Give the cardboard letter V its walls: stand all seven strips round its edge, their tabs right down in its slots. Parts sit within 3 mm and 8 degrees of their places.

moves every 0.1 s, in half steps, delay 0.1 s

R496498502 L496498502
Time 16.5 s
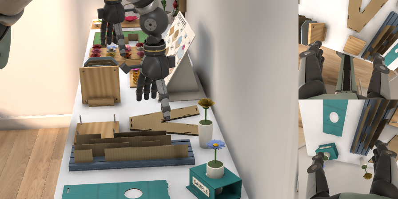C523 R500637568499600500464500593126t500425645i523574647m500574647r477574647e456524521 L469620658501600500536500407126t500576645i523426647m500426647r477426647e415520706

B500500496
B500500485
B500500471
B500500457
B500500445
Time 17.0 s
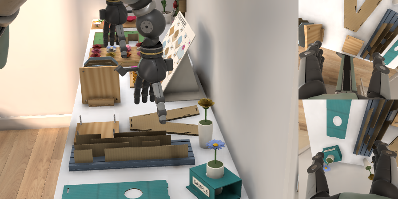C523 R496637557499600500472500596126t500425645i523574647m500574647r477574647e449524514 L472620650500600499528499404126t500576645i523426647m500426647r477426647e422520701

B500500436
B500500431
B500500427
B500500428
B500500433
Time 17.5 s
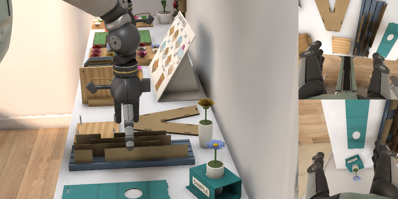C523 R478637523499600500498500600126t500425645i523574647m500574647r477574647e421524493 L478620618500600500503500400126t500576645i523426647m500426647r477426647e443520681

B500500439
B500500448
B500500460
B500500475
B500500489
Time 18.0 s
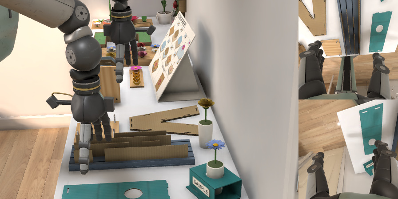C523 R461637503499600500515500599126t500425645i523574647m500574647r477574647e399524484 L478620597500600500485500401126t500576645i523426647m500426647r477426647e454520665

hold
hold
hold
R497498499
hold
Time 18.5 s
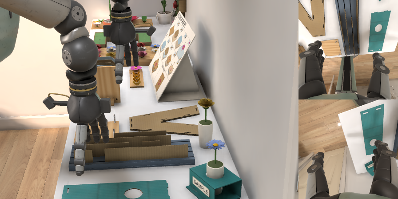C523 R460637502499600500516500599126t500425645i523574647m500574647r477574647e399524484 L478620597500600500485500401126t500576645i523426647m500426647r477426647e455520664

hold
hold
hold
L502500504502498499500t500497500i500503500m500503500r500503500
L505502502502496499500t500493500i500507500m500507500r500507500
L507504501504494500500t500490500i500509500m500509500r500509500
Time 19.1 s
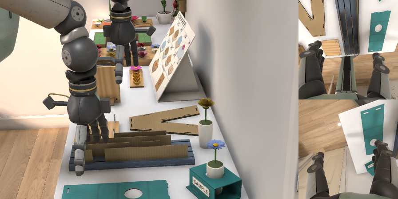C523 R460637502499600500516500599126t500425645i523574647m500574647r477574647e399524484 L478620597500600500485500401126t500575645i523427647m500427647r477427647e455520664

L508506503506492499500t500489500i500510500m500510500r500510500
L510508502506490499500t500490500i500510500m500510500r500510500
L512510503506490499500t500492500i500511500m500511500r500511500
L512512503508488499500t500494500i500511500m500511500r500511500
L510514502508488499500t500495500i500511500m500511500r500511500
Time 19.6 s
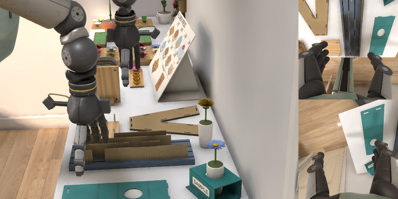C523 R460637502499600500516500599126t500425645i523574647m500574647r477574647e399524484 L482623597500600506494506400098t500560646i523444647m500444647r477444647e456522657

L512524503506490499500t500494500i500511500m500511500r500511500
L512534503504492500500t500493499i500511500m500511500r500511500
L510540502t500491499i500511500m500511500r500511500
L505546502502498499500t500491500i500512500m500512500r500512500
L502550504502498499500t500490500i500512500m500512500r500512500
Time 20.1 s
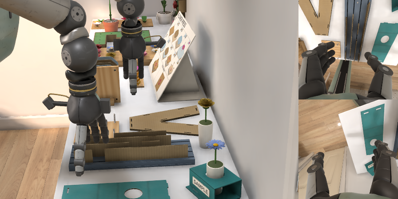C523 R460637502499600500516500599126t500425645i523574647m500574647r477574647e399524484 L485632597499599511501511401073t500551645i523460647m500460647r477460647e459528652

L499548503t500490500i500512500m500512500r500512500
L499548503t500490500i500512500m500512500r500512500
L499550503502498499500t500490500i500512500m500512500r500512500
L499550503t500489500i500512500m500512500r500512500
L499550503t500488500i500506500m500506500r500506500
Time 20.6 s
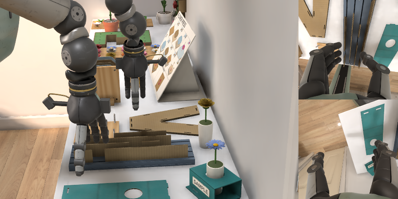C523 R460637502499600500516500599126t500425645i523574647m500574647r477574647e399524484 L486646597499599513503513401042t500538645i523478647m500478647r477478647e462537649

L500548504t500488500i500506500m500506500r500506500
L499548503500498500500t500488500
L499548503t500488500
L499544503t500497499i500503499m500503499r500503499
L501538502t500492497i500505498m500505498r500505498
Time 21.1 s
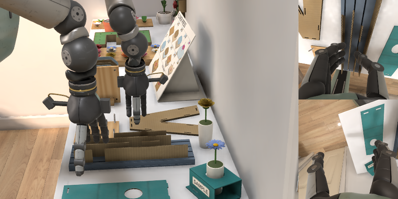C523 R460637502499600500516500599126t500425645i523574647m500574647r477574647e399524484 L486660597499599513504513401019t500521645i523485647m500485647r477485647e465546646

L498534501501498497500t500497500i500500499m500500499r500500499
L499528503t500498500i500499500m500499500r500499500e507532495
L499522503500500500500t500495499i500502500m500502500r500502500e507534497
L499518503t500490496i500505499m500505499r500505499
L499512503
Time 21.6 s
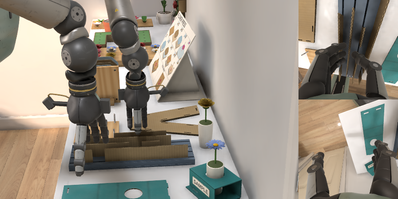C523 R460637502499600500516500599126t500425645i523574647m500574647r477574647e399524484 L486668597499599514505514401011t500516644i523488646m500488646r477488646e467553645

Lt500501502i500497501m500497501r500497501
L498500501
Lt500505503
hold
hold
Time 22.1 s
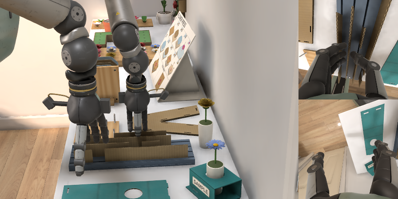C523 R460637502499600500516500599126t500425645i523574647m500574647r477574647e399524484 L486670597499599514505514401011t500515645i523487647m500487647r477487647e467554645

Li500499500m500499500r500499500
L497498503
L496496506
hold
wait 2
L499512503499498498500
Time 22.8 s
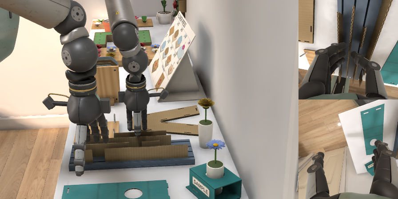C523 R460637502499600500516500599126t500425645i523574647m500574647r477574647e399524484 L486669597499599514505514401012t500515645i523486647m500486647r477486647e467554645

L498526505
L498528505499500498500
L499522503e504528500
L498514501
hold
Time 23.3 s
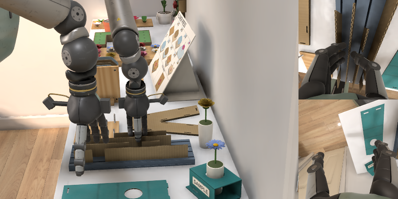C523 R460637502499600500516500599126t500425645i523574647m500574647r477574647e399524484 L486675598500599513506513401012t500515645i523486647m500486647r477486647e468559645

L497498503
hold
Lt500498500i500502500m500502500r500502500
Lt500495500i500505500m500505500r500505500
hold
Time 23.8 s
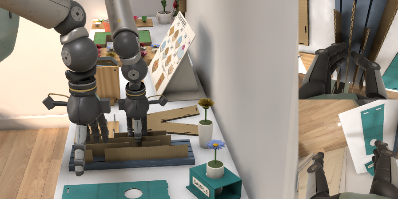C523 R460637502499600500516500599126t500425645i523574647m500574647r477574647e399524484 L486675598500599513506513401009t500514645i523487647m500487647r477487647e468559646

Lt500495500i500505500m500505500r500505500
Lt500495500i500505500m500505500r500505500
Lt500495500i500505500m500505500r500505500
Lt500496498i500502499m500502499r500502499
Lt500488494i500505497m500505497r500506497
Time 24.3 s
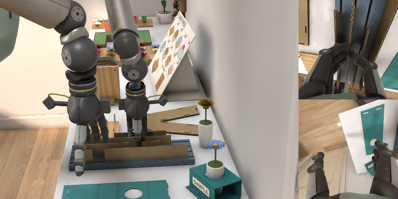C523 R460637502499600500516500599126t500425645i523574647m500574647r477574647e399524484 L486675598500599513506513401000t500510646i523492647m500492647r477492647e468559646

Lt500480489i500509495m500509495r500509495
Lt500479488i500511495m500511495r500511495
L498494501i500511495m500511495r500511495
L498476501
L499454503
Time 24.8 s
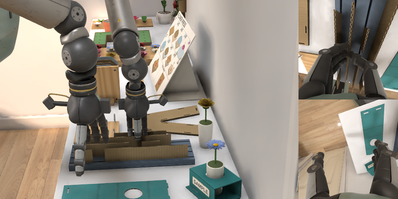C523 R460637502499600500516500599126t500425645i523574647m500574647r477574647e399524484 L486673598500599513506513401000t500508644i523493646m500493646r477493646e468558646

L499436503
L498426505
L498442516
L498466525
L497486519
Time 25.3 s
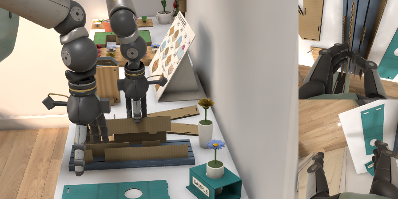C523 R460637502499600500516500599126t500425645i523574647m500574647r477574647e399524484 L486659600500599513506513401000t500508644i523493646m500493646r477493646e467547652

L498496510
L497500503
hold
hold
hold
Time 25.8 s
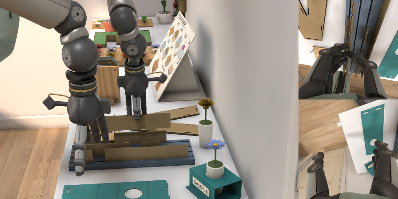C523 R460637502499600500516500599126t500425645i523574647m500574647r477574647e399524484 L486658601500599513506513401000t500508644i523493646m500493646r477493646e467547652

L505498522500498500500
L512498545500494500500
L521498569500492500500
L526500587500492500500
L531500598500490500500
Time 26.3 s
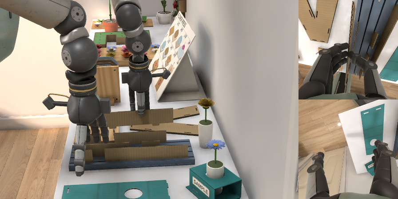C523 R460637502499600500516500599126t500425645i523574647m500574647r477574647e399524484 L491659615499599514511514401000t500508644i523493646m500493646r477493646e467546663

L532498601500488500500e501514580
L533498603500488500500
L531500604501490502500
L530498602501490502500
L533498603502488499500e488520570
